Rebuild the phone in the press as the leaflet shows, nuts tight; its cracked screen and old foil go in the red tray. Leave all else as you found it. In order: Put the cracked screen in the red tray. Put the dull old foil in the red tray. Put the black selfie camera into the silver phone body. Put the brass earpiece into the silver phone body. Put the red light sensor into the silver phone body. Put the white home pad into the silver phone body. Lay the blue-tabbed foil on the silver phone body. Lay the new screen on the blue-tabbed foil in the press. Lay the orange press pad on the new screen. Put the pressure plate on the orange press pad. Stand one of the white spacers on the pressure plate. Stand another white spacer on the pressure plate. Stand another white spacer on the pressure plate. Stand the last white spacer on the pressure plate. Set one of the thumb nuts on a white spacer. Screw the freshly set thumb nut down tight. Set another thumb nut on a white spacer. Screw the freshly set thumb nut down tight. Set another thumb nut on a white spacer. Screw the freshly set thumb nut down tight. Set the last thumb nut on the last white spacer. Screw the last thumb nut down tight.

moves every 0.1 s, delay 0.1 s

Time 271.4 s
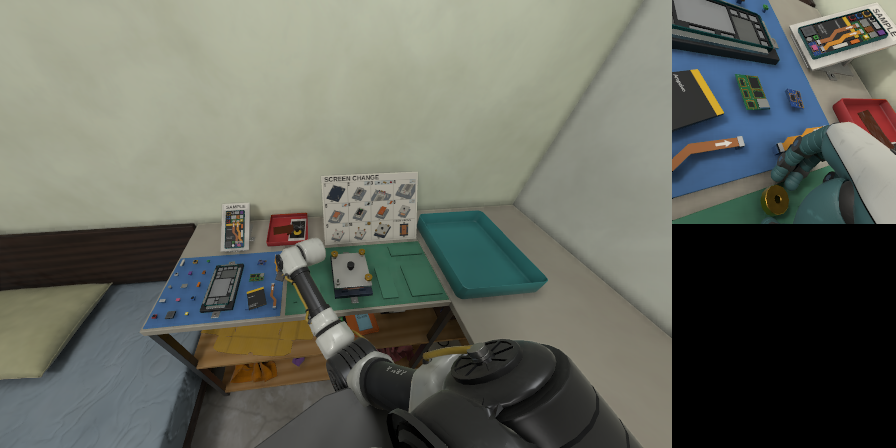C541 R460671371500600500423500564032t515523624i524570625m506570625r490541566l478539560e510629284 E468540

hold
Rt500504500i500495500m500496500
R500499499
Rt500504500i500495500m500496500
Rt500504500i500494500m500496500
Ri500495500m500496500
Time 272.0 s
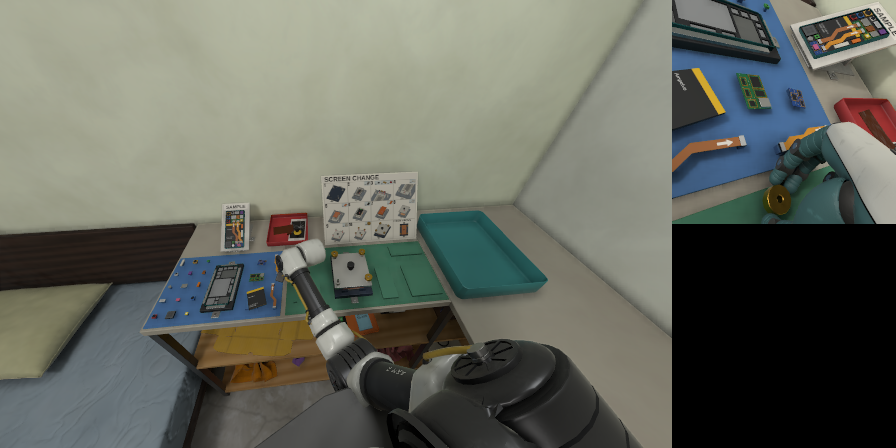C541 R460671371500600500423500564024t515527624i524565625m506566625r490541566l478539560e510629284 E468540

Rt500504500i500494500m500496500
Rt500499500i500500499m500495500
Rt501504499i499497499m500499499
Rt501509498i499496499m500498499r500500498l501501498
Rt501512497i499494499m500498498r500500497
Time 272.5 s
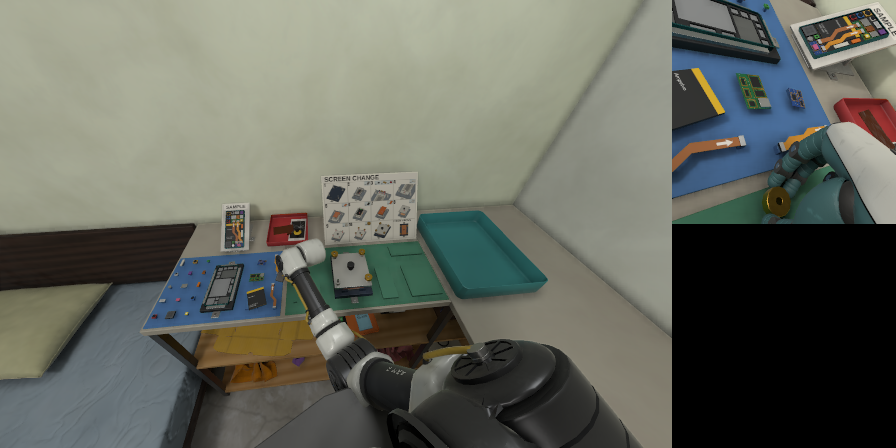C541 R460671371500600500423500564021t515526625i524562625m506562626r490541566l478539560e510629284 E468540

Rt501509498i499495499m500498499l501501497
Rt501509498i499494498m500496499r500500497l501500497
Rr500500497
Rl500500498
Rr500500497l500500498
